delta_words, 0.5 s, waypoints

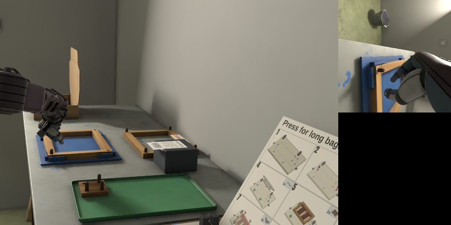R -329 388 1267, 33 81 49, -80 -3 60, 7, tips 12 26 104, 13 53 105, 6 37 57, -9 34 50, -18 33 46. Base. Camera 474, 1 22 98, 100 -5 0

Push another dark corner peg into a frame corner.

R right 118 near 140 tipnear 1 cw 28 tipright 1 open 2t500498500i500500500m500500506r500499505l501500503 B500500500
